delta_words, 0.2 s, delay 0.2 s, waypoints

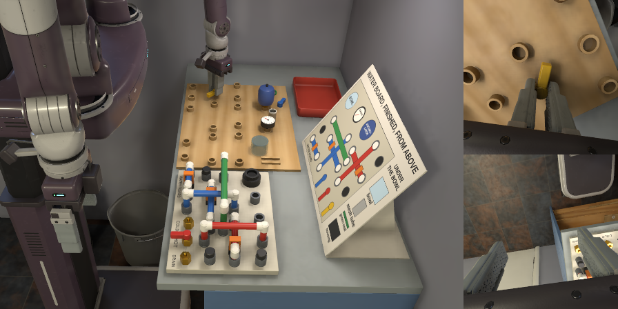R -232 581 524, 0 100 0, -1 0 100, 94. L -24 789 1298, -1 100 0, -73 0 69, 17. Base. Camera 828, 2 63 77, 100 -4 0

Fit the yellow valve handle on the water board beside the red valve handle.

R right 0 L right 20 up 40 near 80 cw 6 close 17 B500500500
